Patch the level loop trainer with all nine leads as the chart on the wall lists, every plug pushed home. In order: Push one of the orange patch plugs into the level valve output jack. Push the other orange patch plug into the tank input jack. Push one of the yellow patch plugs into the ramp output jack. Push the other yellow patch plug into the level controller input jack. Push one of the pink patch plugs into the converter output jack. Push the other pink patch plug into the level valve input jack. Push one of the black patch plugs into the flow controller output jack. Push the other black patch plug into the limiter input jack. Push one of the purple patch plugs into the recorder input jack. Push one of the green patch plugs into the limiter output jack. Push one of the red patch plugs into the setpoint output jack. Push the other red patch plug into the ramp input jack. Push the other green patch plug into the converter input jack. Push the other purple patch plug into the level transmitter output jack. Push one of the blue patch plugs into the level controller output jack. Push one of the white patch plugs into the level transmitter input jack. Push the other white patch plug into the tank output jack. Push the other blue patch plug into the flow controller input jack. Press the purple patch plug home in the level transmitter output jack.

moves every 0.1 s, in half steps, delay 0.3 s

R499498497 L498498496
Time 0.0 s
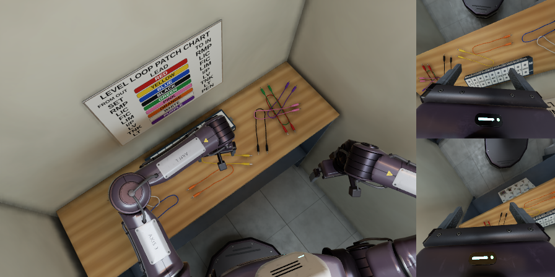C568 R588748313500600500402500482110e643661264 L495764337500600500402500482110e445678284

hold
R501498498
R504498500502502501500
R509496501502506501500
R512494503503508502500e503500490 L499500497
R516496505503508502500e505500487
R520496505502508504500e509504484
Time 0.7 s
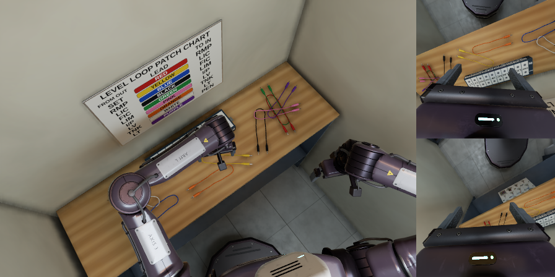C568 R589748313500600500402500482110e644661264 L495764337500600500402500482110e445678284

R524496507504510505500e513508482
R527496506504512505500e514512480
R527496506503514506500e515514478
R528498504503514506500e516516479
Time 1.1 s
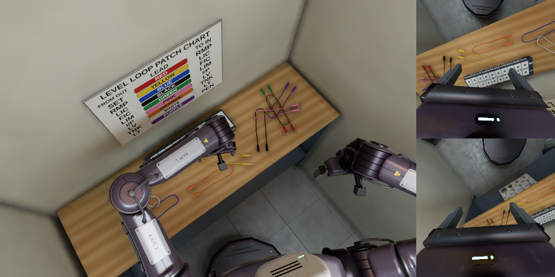C568 R593748315497600502401498489110e646662260 L495765337500600500402500482110e445678284

R529500505505514507500e519522479
R529504505504514509500e520524477
R528506504503514511500e519528479
R524510502503512511500
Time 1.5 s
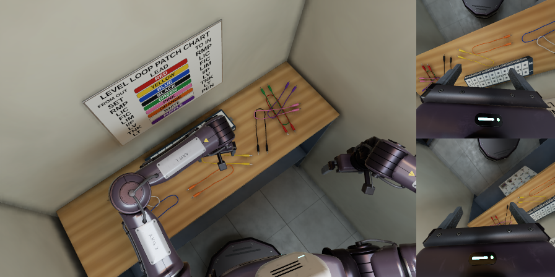C568 R599747317493600505400493498110e650666255 L495764337500600500402500482110e445678284

R521514500503512511500
R516516500502512513500e519544488
R512520500499510513500e520550493
R506524501499506513500e517548498
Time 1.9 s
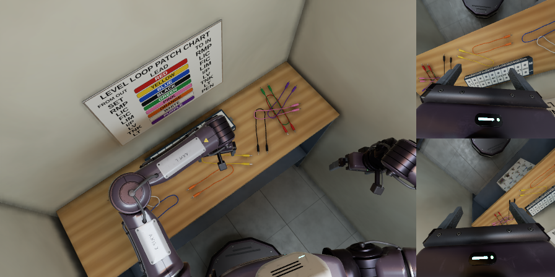C568 R605749319485598509402484508110e655673248 L495764337500600500402500482110e445678284

R502526501500504512500e515550502
R493528500499504513500e515554506
R486528501497502512500e513554514
R483530502498498511500e511554518
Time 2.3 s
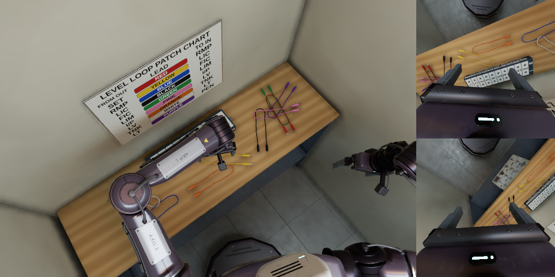C568 R608754320476596511405474515110e659683245 L495764337500600500402500482110e445678284

R477530503498496511500e505548524
R472528505498494508500e503542532
R470530504497492505500e502540536
R468528503498490503500e498538540
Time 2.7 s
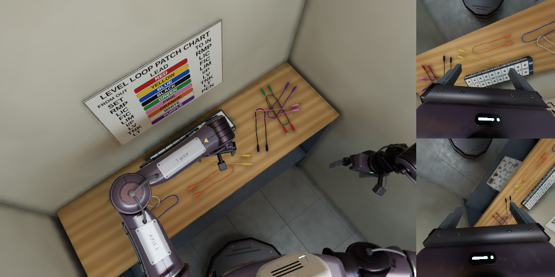C568 R607760320468594510407466517110e662694246 L495765337500600500402500482110e445678284

R470524504499488502500e498530540
R470522504498488499500e492522542
R473522503499488497500
R477520503500486496500
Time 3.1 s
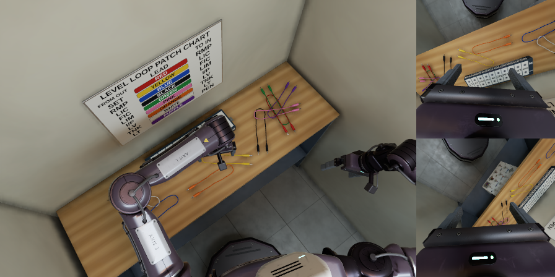C568 R600767322461592506409461512110e662702252 L495764337500600500402500482110e445678284

R484518504500486493500e488512541
R488516505499486490500e488508544
R493514508502488489500e486488540 Le505500503
R499510506503488488500e487480534 Le505504503
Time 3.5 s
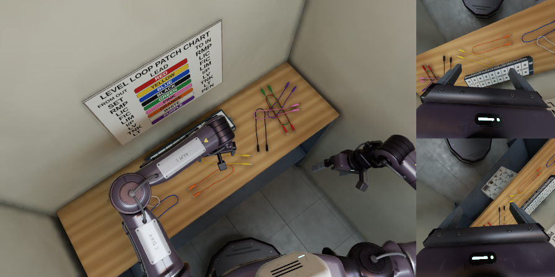C568 R595773324462593501407462503110e661706260 L495764337500600500402500482110e445678284

R507508508502488485500e484472535
R515506511502488480500e481468540
R521504512502490480500e485472533
R520502509503492483500e485474526
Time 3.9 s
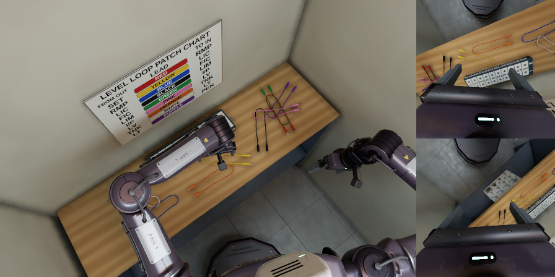C568 R593776325467594498406467496110e659706267 L495765337500600500402500482110e445678284

R521500508504494486500e486474520
R523498509504494486500e491474516
R526496508504496486500e489474515
R524494507503496488500e490476513
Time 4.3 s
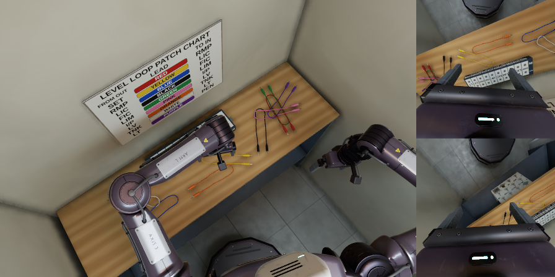C568 R597777328481598497403481487110e656700273 L495765337500600500402500482110e445678284

R522494506502498489500e491480511
R520494505502498489500e488478514
R520494505502498489500e492480509
R517494503502500492500e494486506
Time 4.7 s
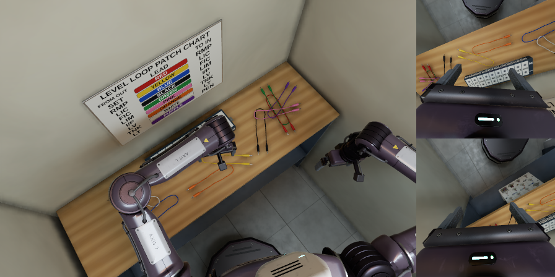C568 R602777330490600499402490484110e655695275 L495764337500600500402500482110e445678284

R512494500501500494500e494486506
R507494500e493488508
hold
R499498497
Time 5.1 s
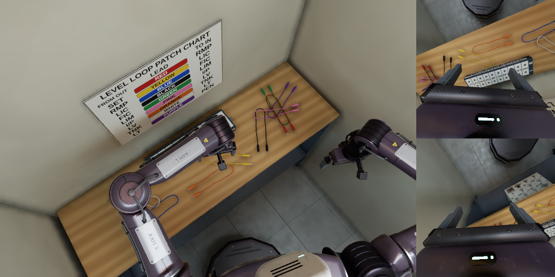C568 R607776332498600500402498482110e654692276 L495764337500600500402500482110e445678284

hold
hold
hold
hold
R497496494
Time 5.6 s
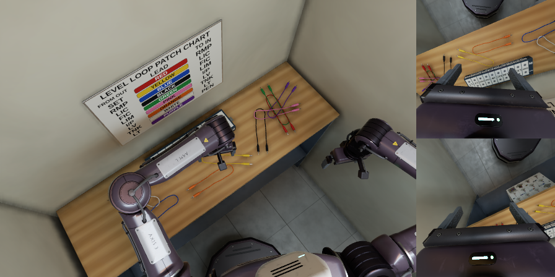C568 R608776332500600500402499482110e653691276 L495765337500600500402500482110e445678284

hold
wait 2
B501498504
B504494515
B509488531
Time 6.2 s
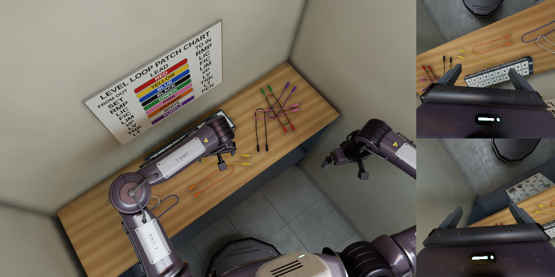C568 R608775332500600500402499482110e653691276 L495764337500600500402500482110e445678284

B514482545
B517477557
B519474565
B521473569
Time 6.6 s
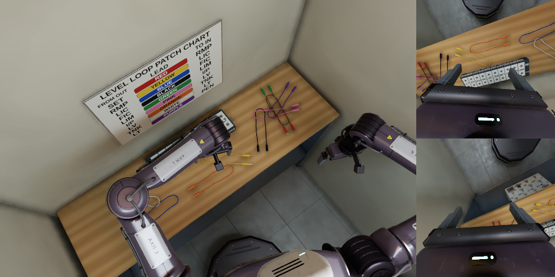C568 R603775339499600500403499476110e653691283 L490764336500600500403500476110e444678282

R500496493501500498500 B521473568
B519475563
R497496494 B516478555
B513483544
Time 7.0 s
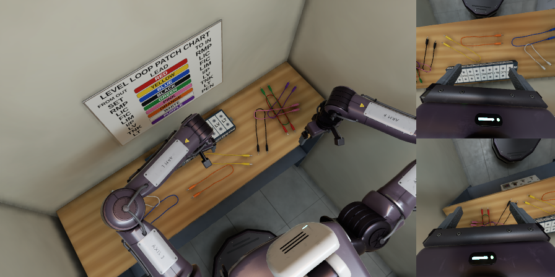C568 R587776362500600499410499457110e646691315 L476765337500600500410500457110e442678274

B508489530
B503495513
hold
hold
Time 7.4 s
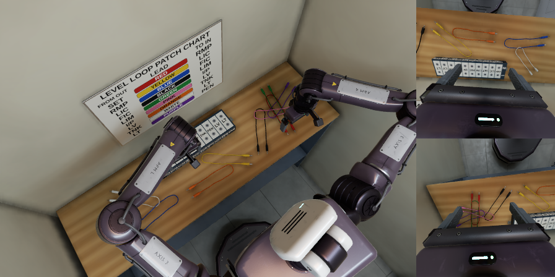C568 R572776376500600500417500444110e635691342 L466765335500600500417500444110e441678266

hold
hold
hold
hold
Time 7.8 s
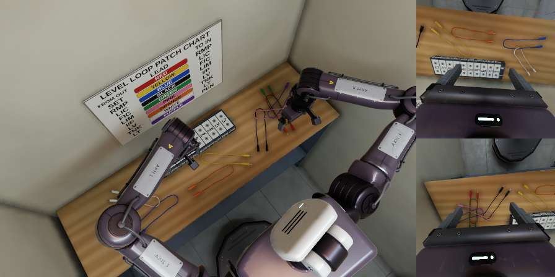C568 R570775376500600500418500442110e634691345 L464764333500600500418500442110e441677265

hold
hold
R487498486499496502460 L491498483503512502460e497490489
R468498475498490503460 L482498471506526501460e492476470
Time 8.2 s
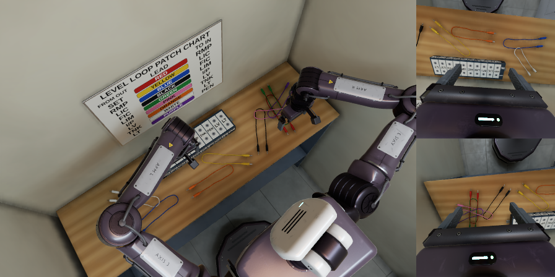C568 R569776377500600500418500442110e634691345 L464765334500600500418500442110e441678265

R441498459495480509460 L470496460510548503460e481474450
R416500442492468514500 L462496450514568508500e468486431
R398502429492458518460e454492527 L459494446515578511460e463498423
R389504424492454521460e449500528 L461492447514578512460e469500422
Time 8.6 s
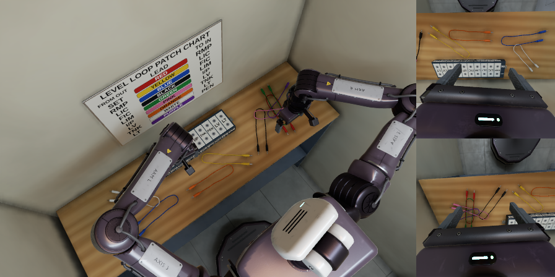C568 R565776374498600499422498438110e632690346 L462764330499600503411500455110e440675261

R389506424493454524460e445508531 L462492450513578517460e477498420
R389508424492454526465e442512529 L465494449512578519460e481500417
R389512424494454527500e435508529 L465492449511578520467e483506414
R388514426497454529500e429506526 L465492449511576525500e482522411
